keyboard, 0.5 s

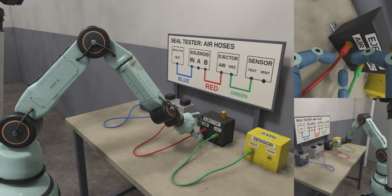R 222 473 959, 66 54 52, 75 -42 -51, 28, tips 0 -22 133, 19 11 133, -19 11 133. Base. Camera 1388, 0 32 95, 100 0 0

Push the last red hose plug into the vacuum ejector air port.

> a40 r92 s31
